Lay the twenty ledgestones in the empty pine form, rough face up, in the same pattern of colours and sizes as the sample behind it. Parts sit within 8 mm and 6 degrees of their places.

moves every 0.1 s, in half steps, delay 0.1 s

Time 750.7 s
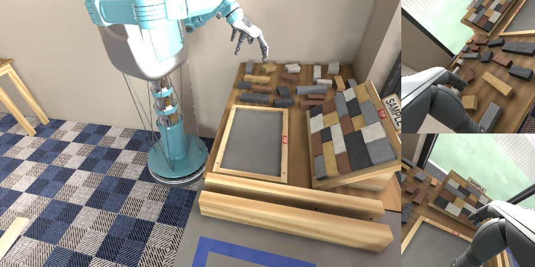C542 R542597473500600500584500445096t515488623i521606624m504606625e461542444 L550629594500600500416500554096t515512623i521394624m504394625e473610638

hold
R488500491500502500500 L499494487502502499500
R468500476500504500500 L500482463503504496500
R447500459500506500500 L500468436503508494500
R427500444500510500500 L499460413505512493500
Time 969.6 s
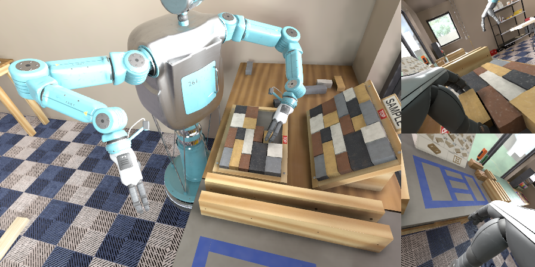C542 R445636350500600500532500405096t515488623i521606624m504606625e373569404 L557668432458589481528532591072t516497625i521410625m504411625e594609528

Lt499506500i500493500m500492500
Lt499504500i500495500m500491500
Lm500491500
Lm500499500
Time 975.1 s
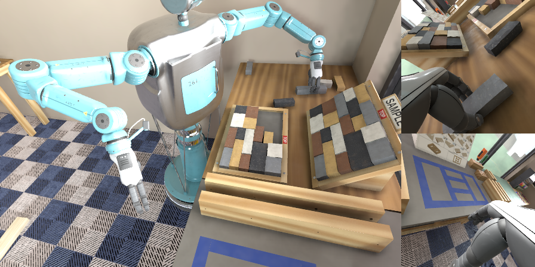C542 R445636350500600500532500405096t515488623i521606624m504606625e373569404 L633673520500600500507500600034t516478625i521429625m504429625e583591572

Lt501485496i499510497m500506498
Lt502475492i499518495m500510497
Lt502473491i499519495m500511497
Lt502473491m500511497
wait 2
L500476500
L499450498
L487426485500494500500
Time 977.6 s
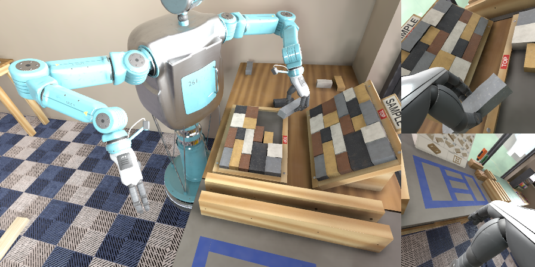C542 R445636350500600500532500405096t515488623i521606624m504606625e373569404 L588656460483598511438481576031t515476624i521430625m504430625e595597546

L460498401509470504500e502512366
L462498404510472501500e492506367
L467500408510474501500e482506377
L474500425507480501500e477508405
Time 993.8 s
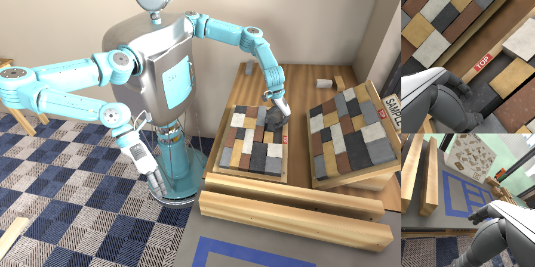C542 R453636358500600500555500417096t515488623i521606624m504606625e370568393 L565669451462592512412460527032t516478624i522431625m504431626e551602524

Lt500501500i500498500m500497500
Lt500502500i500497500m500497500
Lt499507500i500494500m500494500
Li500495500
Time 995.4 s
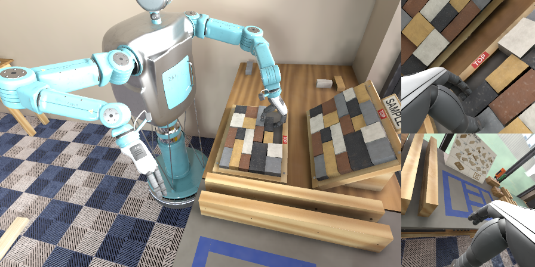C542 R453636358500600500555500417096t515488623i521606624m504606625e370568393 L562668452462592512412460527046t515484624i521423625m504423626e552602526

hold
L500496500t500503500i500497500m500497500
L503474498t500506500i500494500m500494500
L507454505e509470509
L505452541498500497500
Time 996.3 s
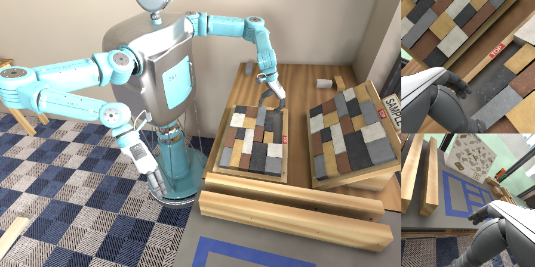C542 R453636359500600500555500417096t515488623i521606624m504606625e370568393 L563658469467594510410465527057t515489624i521417625m504417626e556596541

L500500615499500494500
L500500615499500494500
L500500615498498492500
L500500615500498491500
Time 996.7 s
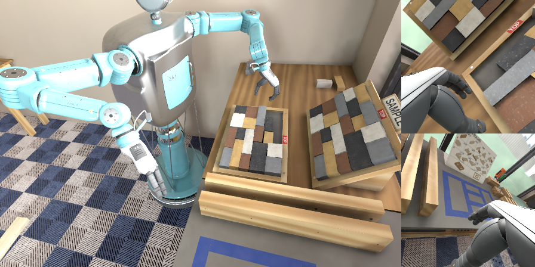C542 R453636358500600500555500417096t515488623i521606624m504606625e370569393 L564658493472596508408471528057t515489624i521417625m504417626e555595566

L499500613500500491500
L499500613498500492500
L500500615498500492500
L500500615498498492500
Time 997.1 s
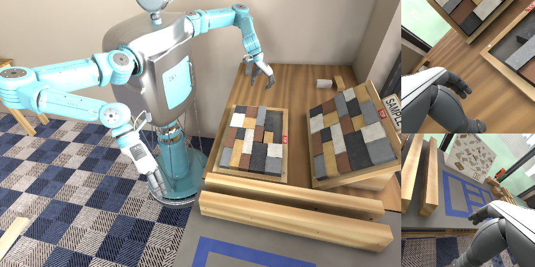C542 R453636358500600500555500417096t515488623i521606624m504606625e370569393 L564658517479598506406478528057t515489624i521417625m504417626e546593590

L500500615500498491500
L500500615500500491500
L500500615498500492500
L500500615498498492500e390474566
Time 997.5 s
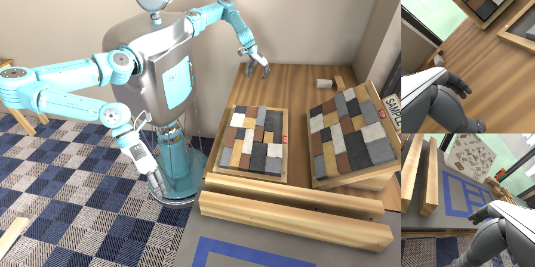C542 R453636358500600500555500417096t515488623i521606624m504606625e370569393 L564658541485599504405485528057t515489624i521417625m504417626e527588611

L498500616498498492500
L500500615498498492500
L500502615498498492500
L500504615498498492500e411472518
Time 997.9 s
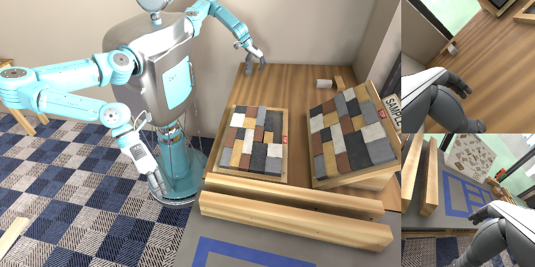C542 R453636358500600500555500417096t515488623i521606624m504606625e370569393 L564658565491600502404491527057t515489624i521417625m504417626e504582622

L500506615498500492500
L500510610498500492500
L500514601498498492500
L499512581499498494500
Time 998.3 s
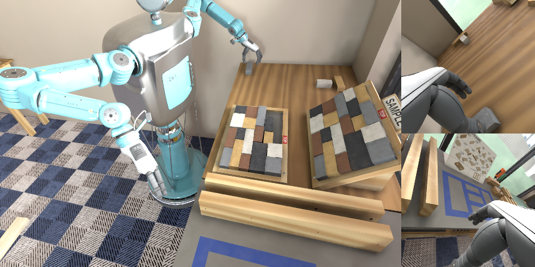C542 R453636358500600500555500417096t515488623i521606624m504606625e370569393 L564660588497600500404497526057t515489624i521417625m504417626e488575625

L501506559500500496500
L502500531501500497500
hold
L501500502
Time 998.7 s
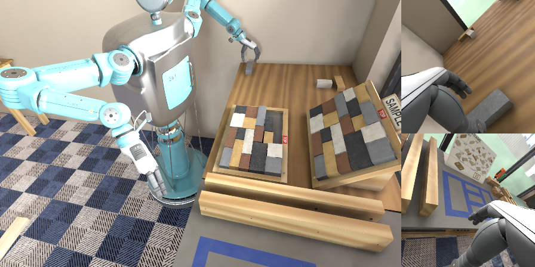C542 R453636358500600500555500417096t515488623i521606624m504606625e370569393 L564661598500600500403500526057t515489624i521417625m504417626e487569624

hold
hold
L500524500500498500500t500493500i500505500m500505500
L501548502500494500500
L501548502i500505500m500505500
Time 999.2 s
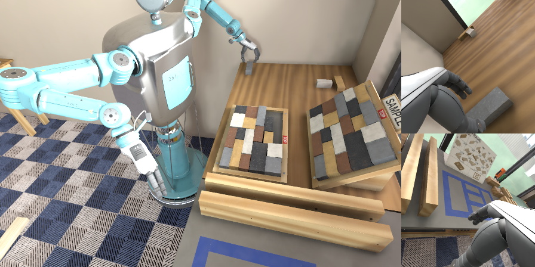C542 R453636358500600500555500417096t515488623i521606624m504606625e370569393 L565663599500600500403500525055t515488624i521418626m504418626e487571624

L500534500t500496500i500505500m500506500
L498524501t500496500i500505500m500506500
L500520500i500506500m500506500
L500514500t500497500i500505500m500506500
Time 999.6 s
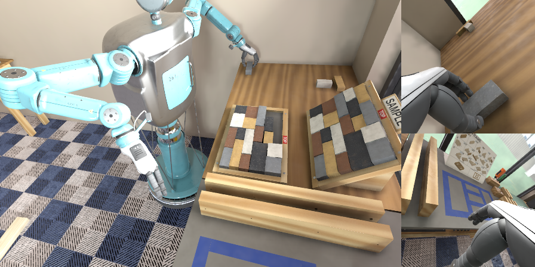C542 R453636358500600500555500417096t515488623i521606624m504606625e370569393 L565671599500600500403500523039t515481624i521426626m504426626e488578625

L500508500t500496500i500506500m500506500
Lt500496500i500501500m500500499
Lt501500500i500502500m500502499
Lt501490498i499508498m500505498
Lt502480495i499515496m500510498
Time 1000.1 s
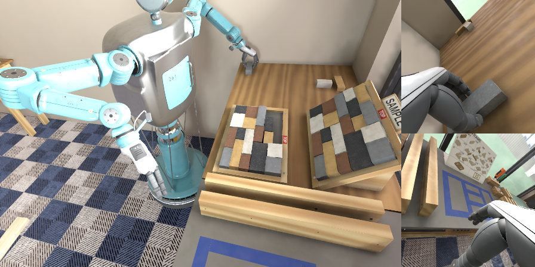C542 R453636358500600500555500417096t515488623i521606624m504606625e370569393 L565673599500600500403500523034t515478624i521429626m504429626e489580625

Lt502472492i499519494m500511497
hold
Lt502472491i499519494m500511496
hold
Lm501511497
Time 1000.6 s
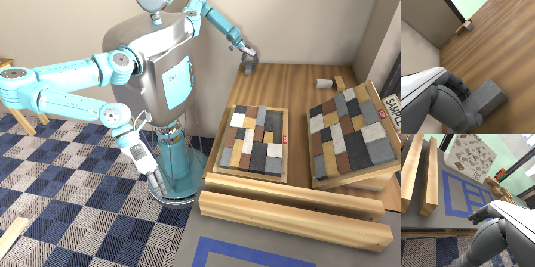C542 R453636358500600500555500417096t515488623i521606624m504606625e370569393 L565673599500600500403500523031t515477624i521431625m504431625e488580625

L500488500
L500464500e490478499
L499436487
L498416464501498502500
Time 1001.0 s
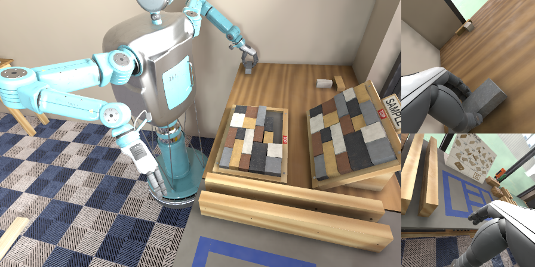C542 R453636358500600500555500417096t515488623i521606624m504606625e370569393 L565670599500600500403500523031t515477624i520431625m504431626e488578625

L496426436500498504500
L495456409499496507500
L493482394499496507500
L493494389499496507500
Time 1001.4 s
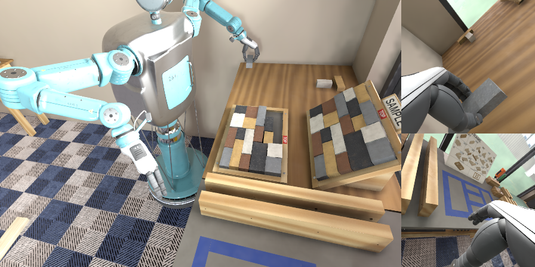C542 R453636358500600500555500417096t515488623i521606624m504606625e370569393 L564657590498600500402498522031t515477624i520431625m504431626e485574625

L492498388500494509500e572540494
L492498388500494509500
L492498388500496509500
L492498388500496509500
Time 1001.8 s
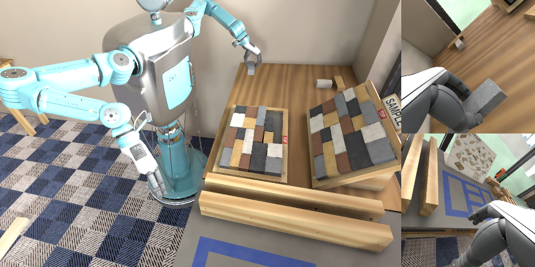C542 R453636358500600500555500417096t515488623i521606624m504606625e370569393 L562656564491600501402491517031t515477624i520431625m504431626e500582623

L492500388500496509500
L492498388499496507500
L490498389499496507500
L490498389500494509500t501472491m500511496
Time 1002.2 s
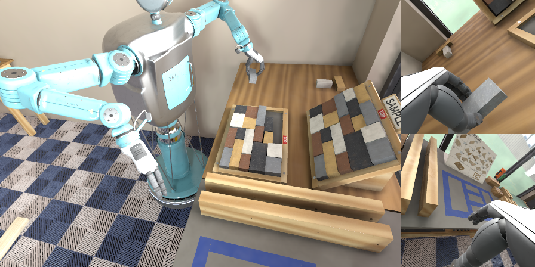C542 R453636358500600500555500417096t515488623i521606624m504606625e370569393 L560656540485599501402485514031t515477624i520431625m504431626e524588613

L492498388500494509500e599516394
L492498388500496509500e586512388
L492498388500496509500e573510385
L490500389500496509500e560512382
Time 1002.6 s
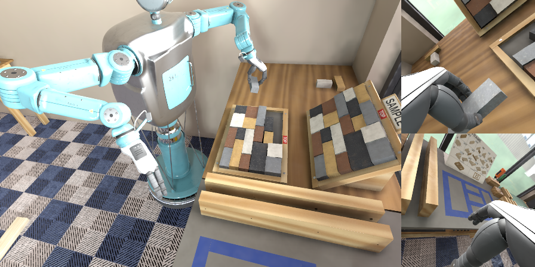C542 R453636358500600500555500417096t515488623i521606624m504606625e370568393 L558656517479598501403479510031t515477624i520431625m504431626e545592592

L492498388499496507500e546510382
L492496388499496507500e535508382
L490498389500496509500e525508381
L492500388502496508500e514508382
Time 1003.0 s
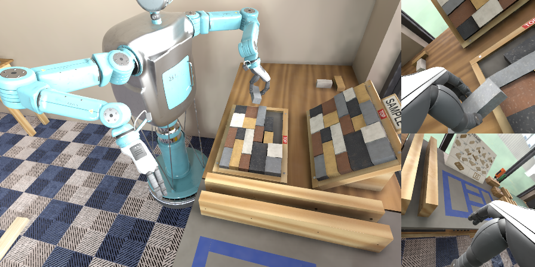C542 R453636358500600500555500417096t515488623i521606624m504606625e370569393 L556656493473596500404473507030t515477624i520431625m504431626e555594567

L491500390501496506500e505508387
L492500396499496507500e496506395
L493500410499496507500e491504411
L496498431500498504500
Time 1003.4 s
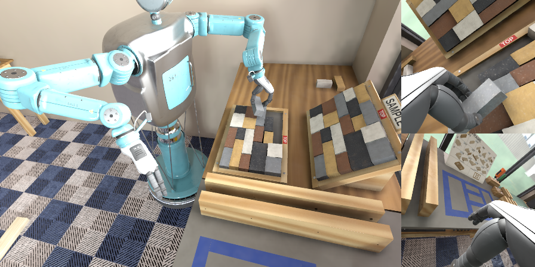C542 R453637358500600500555500417096t515488623i521606624m504606625e370569393 L553657470467594501406467504030t515477624i520431625m504431626e557596543

L495500459
L499498482
L500498496498498501500
hold
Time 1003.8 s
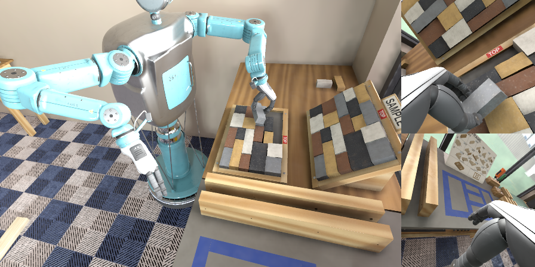C542 R453636358500600500555500417096t515488623i521606624m504606625e370569393 L553657460465594501406465503030t515477624i520431625m504431626e555596533

L501498502500500500500
B501501499
B507506490
L500498500 B518516475
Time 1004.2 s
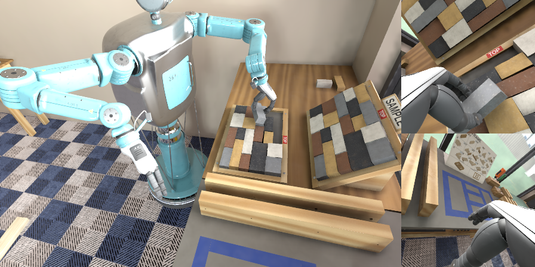C542 R453636358500600500555500417096t515488623i521606624m504606625e370569393 L553657460464593501407464502030t515477624i520431625m504431626e555596533

B529526458
B537532447
B541535442
B540534443
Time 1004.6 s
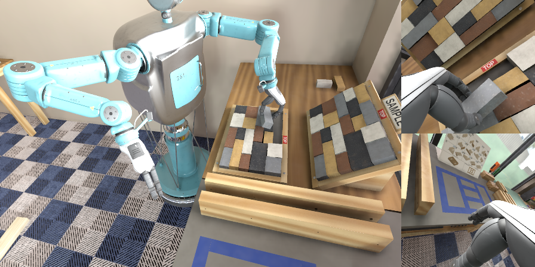C542 R451636360500600500545500411096t515488623i521606624m504606625e372569403 L561657449465593505407465513030t515477624i520431625m504431626e572596522

B534529451
Lt500472491i500518495 B524521465
B512510483
hold
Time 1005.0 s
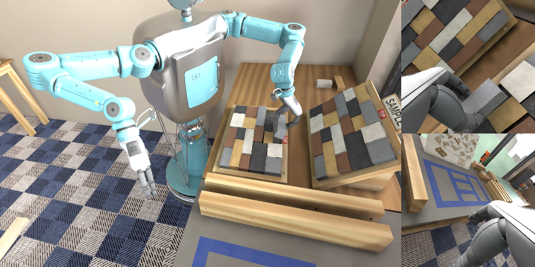C542 R448636361500600500533500406096t515488623i521606624m504606625e376569416 L570657435466593510410464525030t515477624i520431625m504431626e592596504

hold
hold
hold
hold
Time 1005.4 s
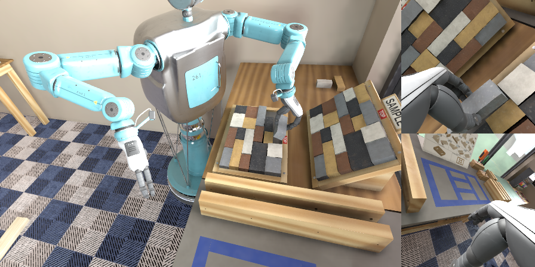C542 R447636361500600500531500405096t515488623i521606624m504606625e376569416 L570657433466594510410465527031t513476624i521431625m504430626e592596503

Lt503473491
hold
hold
L502510503502494499500
L501524506503490498500
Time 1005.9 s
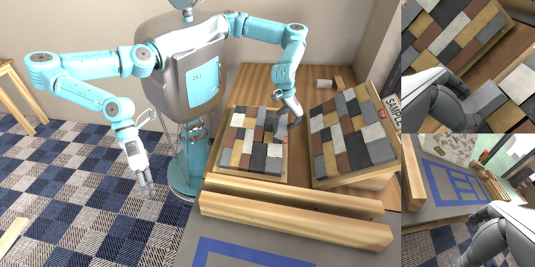C542 R448636361500600500531500405096t515488623i521606624m504606625e376569416 L571657433466593510410465527031t513476624i521432625m504430626e592596503

L500532504502492499500
L498530501t504472491
L498526501
L497522502
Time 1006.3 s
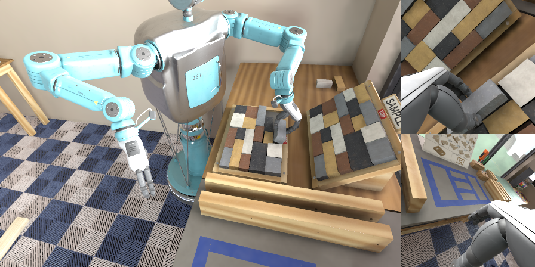C542 R448636361500600500531500405096t515488623i521606624m504606625e376569416 L571663434466594509409465522031t514476624i521431626m504430626e592599502

L496518497
L497516495
L499512494
L501510497
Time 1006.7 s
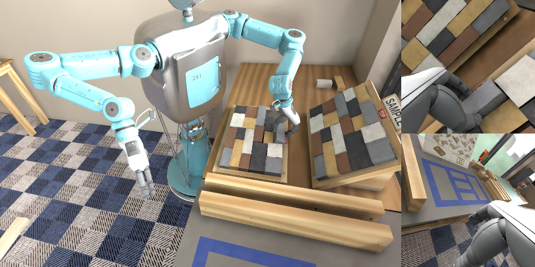C542 R448636361500600500531500405096t515488623i521606624m504606625e376569416 L570668433466594509409465522031t514476624i521431626m504430626e591602502

L499506498
hold
hold
hold
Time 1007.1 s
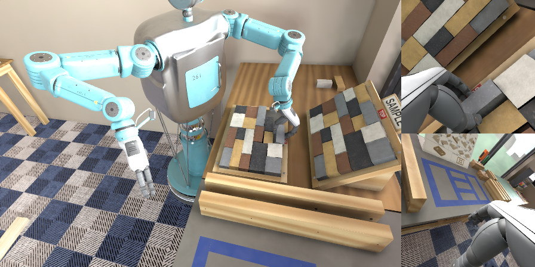C542 R447636361500600500531500405096t515488623i521606624m504606625e376569416 L570669433466594509409465522031t514477624i521432625m504431626e590603501

L501502502t502485497i500509498m500506498
Lt499500500i500501500m500501500
Lt500501500i500499500m500499500
L500502500t500501500i500498500m500498500
Li500497500m500497500
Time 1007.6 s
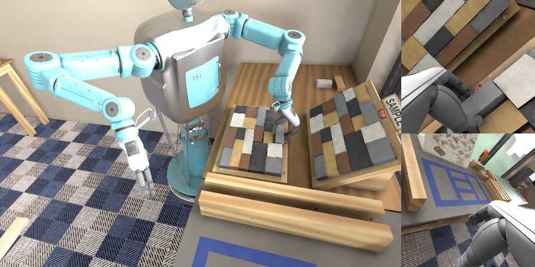C542 R448636361500600500531500405096t515488623i521606624m504606625e376569416 L570669433466594509409465522035t514480625i521431626m504430626e590603501

Lt500501499i500496500m500497500
Lt500505499i500490500m500493500
Lt501505500i500489500
Li500489500m500494500
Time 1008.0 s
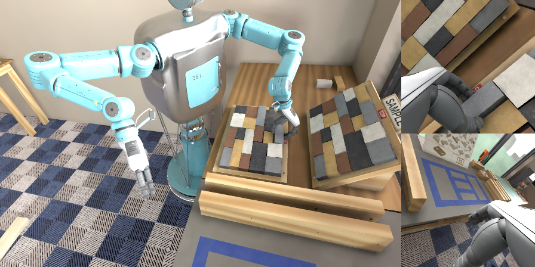C542 R447636361500600500531500405096t515488623i521606624m504606625e376569416 L570669433466594509409465522043t514484624i521427625m504426625e590603501

Lt501500500i500491500m500496500
Lt501498500
hold
Li500493501
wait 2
L503480501t500506500i500486500m501492500
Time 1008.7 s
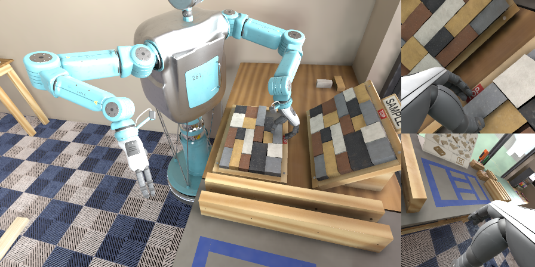C542 R447636361500600500531500405096t515488623i521606624m504606625e376569416 L570668433466594509409465522047t515484624i521423625m504422625e590603501

L506456506502498499500i500485500m501491500
L519448533504488495500i500494500m500496500e519466521
L534456565508478493500i500504500m500501500e529468543
L547474588509470491500i500506500e532480560
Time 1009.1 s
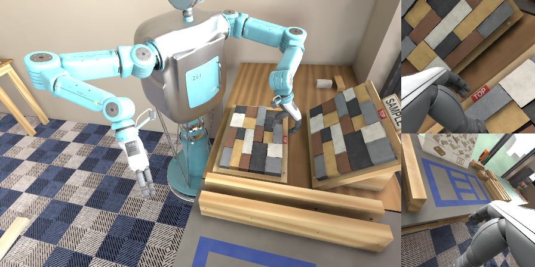C542 R448636361500600500531500405096t515488623i521606624m504606625e376569416 L571661435467594509408466519062t515489624i521410625m505414625e592599503

L554490596509466491500i500505500e529490568
L558498596508466489500e525494573
L560500595509466488500e522496575
L561500596510464490500e517494571
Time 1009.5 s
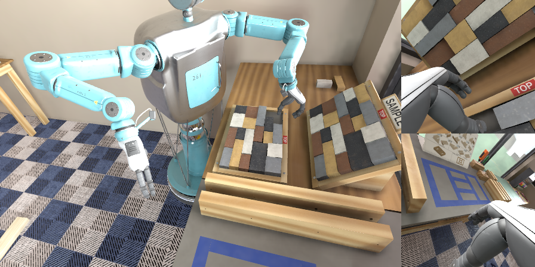C542 R448636361500600500531500405096t515488623i521606624m504606625e376569417 L583658454472596507404473495059t515490624i521416625m505416625e598596517

L563502595509464491500e513492573
L565500592508464489500
L566498589506464490500
L568500588506464490500
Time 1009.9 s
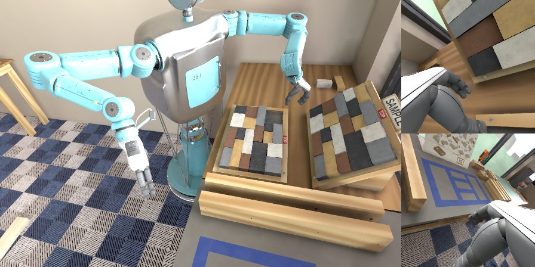C542 R448636361500600500531500405096t515488623i521606624m504606625e376568416 L596658474478597506407481469059t515490624i521416625m505416625e601594533

L571500586505464488500
L574500587505464488500
L575500584506464490500e494488559
L577500583504464491500e493488552
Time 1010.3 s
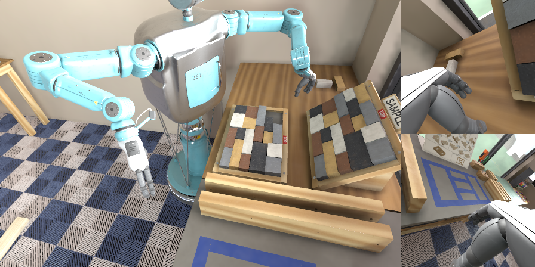C542 R448636361500600500531500405096t515488623i521606624m504606625e376568416 L611658493484599504417489445059t515490624i521416625m505416625e601594548

L577500580503464489500e491492549
L579500579501464490500e490496540
L580500577501464490500e491496533
L582504576501464490500e493498525
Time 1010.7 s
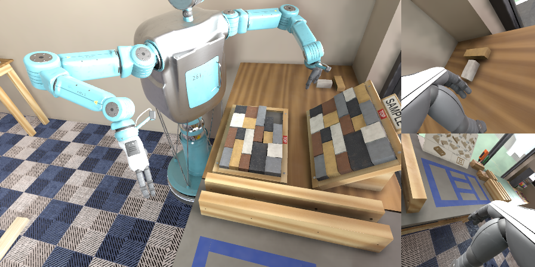C542 R448636361500600500531500405096t515488623i521606624m504606625e376568417 L625658508489599503432495427059t515490624i521416625m505416625e599592558

L583508575501464490500e496500514
L582510569500466491500
L575512564500470491500
L561510551500476491500
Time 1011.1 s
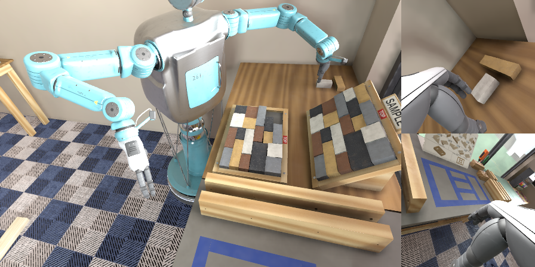C542 R448636361500600500531500405096t515488623i521606624m504606625e376569417 L645659525496600501456499410059t515490624i521416625m505416625e598592561

L545506535499482494500
L525502516500490496500
L507500505
L500500500
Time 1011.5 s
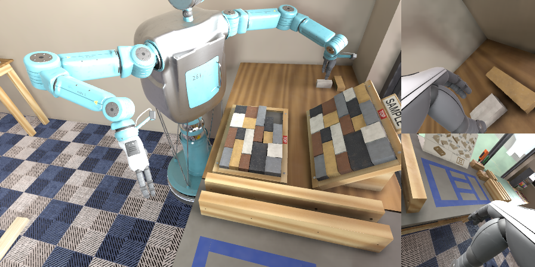C542 R448636361500600500531500405096t515488623i521606624m504606625e376569417 L655661533499600500469499405059t515490624i521416625m505416625e599593560

hold
hold
hold
L503526496500498500500t500497500i500503500m500503500
L503548494t500495500i500505500m500505500
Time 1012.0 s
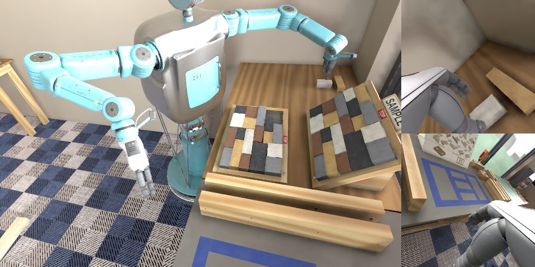C542 R448636361500600500531500405096t515488623i521606624m504606625e376569417 L655661533500600500469500405059t515490624i521416625m505416625e599593560

L503548496501498502500t500495500i500505500m500505500
L502534499t500496500i500505500m500505500
L500524500t500496500i500505500m500505500
L500520500t500496500i500505500m500505500
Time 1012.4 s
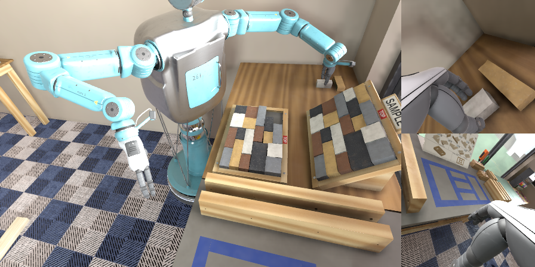C542 R448636361500600500531500405096t515488623i521606624m504606625e376569416 L656670532499600500470500405047t515484624i521423625m505422625e599597556

L500514500t500496500i500505500m500505500
L500508500t500496500i500505500m500505500
Lt500496500i500505500m499505500
Lt500496500i500499500m499500500
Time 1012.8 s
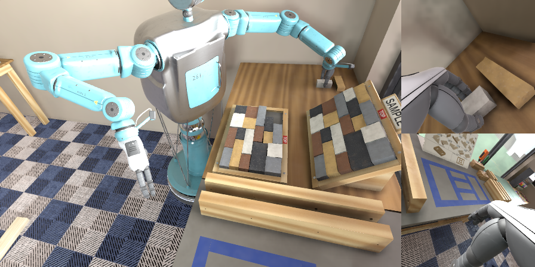C542 R448636361500600500531500405096t515488623i521606624m504606625e376569417 L656673533499600500470500405036t516480624i521428625m505428625e599598555

Lt500499500i500498500m500499500
Lt500491499i500507499m500504499
Lt501480495i500515497m500508498
Lt502473491i500520494m500511496
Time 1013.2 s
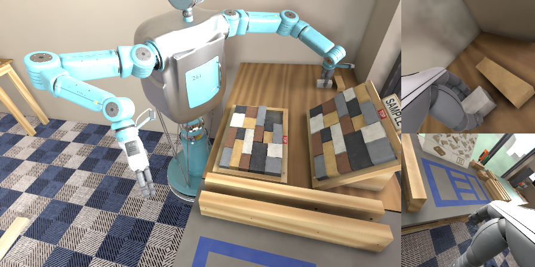C542 R448636361500600500531500405096t515488623i521606624m504606625e376569417 L656673532499600500470500405033t515477624i521430625m504430625e599598555

Lt502473491
Lt502472491i499519494m501511497
hold
Lt503472491
hold
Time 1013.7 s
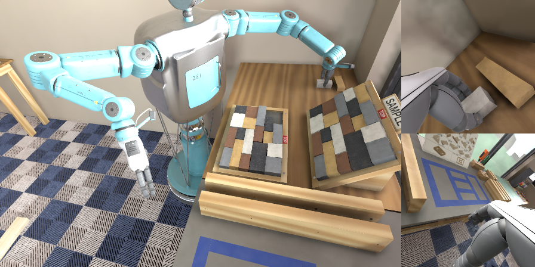C542 R448636361500600500531500405096t515488623i521606624m504606625e376569417 L656673532499600500470500405031t515477624i521431625m504431625e599598555

L498498501
hold
hold
hold
L500476500
